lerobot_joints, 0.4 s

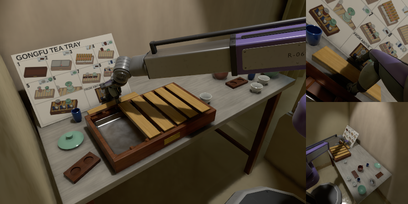R joints -31 77 241 -28 -48 49, 766 368 35, 0 0 -100, 100 -8 0, 70, tips 14 5 122, 24 90 123, 6 90 123, -8 32 78, -18 32 70. Torso joints 683. Base. Camera 55 735 575, 62 -53 -58, -66 -75 -3
{"j1.pos": -30.9, "j2.pos": 76.7, "j3.pos": 241.1, "j4.pos": -27.6, "j5.pos": -48.4, "j6.pos": 48.7, "grip.pos": 75, "thumb_x.pos": 14.5, "thumb_y.pos": 5.0, "thumb_z.pos": 122.2, "index_x.pos": 24.1, "index_y.pos": 90.0, "index_z.pos": 122.7, "middle_x.pos": 6.2, "middle_y.pos": 90.3, "middle_z.pos": 123.0, "ring_x.pos": -8.3, "ring_y.pos": 31.6, "ring_z.pos": 78.2, "little_x.pos": -18.0, "little_y.pos": 32.1, "little_z.pos": 70.3, "t1.pos": 682.6, "forward.pos": 0.0, "left.pos": 0.0, "turn_left.pos": 0.0}

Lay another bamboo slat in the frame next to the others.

{"j1.pos": -30.9, "j2.pos": 76.5, "j3.pos": 241.3, "j4.pos": -27.7, "j5.pos": -48.2, "j6.pos": 48.8, "grip.pos": 68, "thumb_x.pos": 15.0, "thumb_y.pos": 10.0, "thumb_z.pos": 122.2, "index_x.pos": 24.1, "index_y.pos": 86.0, "index_z.pos": 122.7, "middle_x.pos": 6.2, "middle_y.pos": 85.3, "middle_z.pos": 123.0, "ring_x.pos": -8.2, "ring_y.pos": 31.2, "ring_z.pos": 77.2, "little_x.pos": -17.8, "little_y.pos": 32.4, "little_z.pos": 70.9, "t1.pos": 682.6, "forward.pos": 0.0, "left.pos": 0.0, "turn_left.pos": 0.0}
